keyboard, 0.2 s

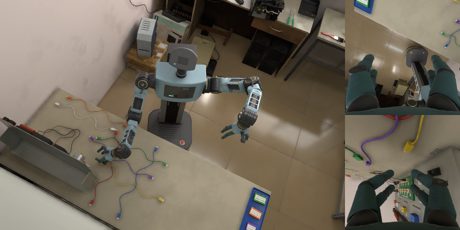R -336 1631 522, -76 65 7, -9 0 -100, 33, tips 19 -25 131, 19 25 131, -19 25 131, -19 -25 131. L 454 1270 547, 0 100 0, -100 0 2, 112, tips 19 66 131, 19 -66 131, -19 -66 131, -19 66 131. Base. Camera 1730, 8 89 46, 100 -8 0

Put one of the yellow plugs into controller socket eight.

R> d5 r1 s10 e3 x1
